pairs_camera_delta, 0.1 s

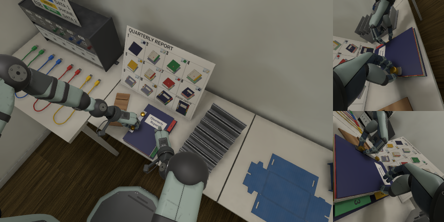R -32 110 826, -7 -3 100, -16 -99 -4, 17, tips 13 25 104, 20 55 106, 5 55 105, -8 33 56. L -155 70 849, 2 42 91, -100 5 0, 10, tips 13 -27 104, 21 -53 106, 5 -46 104, -9 -34 54. Base. Camera 841, -2 -42 -91

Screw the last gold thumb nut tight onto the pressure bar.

R: position x=-1 y=+7 z=+9 rotation rx=-0.4 ry=+0.2 rz=-0.3 grip=+26 thumb thumb_x=+0 thumb_y=-25 thumb_z=+1 index index_x=+0 index_y=+0 index_z=+0 middle middle_x=+0 middle_y=+0 middle_z=+0 ring ring_x=+0 ring_y=+0 ring_z=+0 | L: position x=+0 y=+2 z=+0 rotation rx=-0.3 ry=+6.2 rz=+13.7 grip=-10 thumb thumb_x=+2 thumb_y=-23 thumb_z=-10 index index_x=-3 index_y=+18 index_z=-7 middle middle_x=-1 middle_y=+10 middle_z=-6 ring ring_x=+0 ring_y=+0 ring_z=-1 | base forward=+0 left=+0 turn_left=+0.0
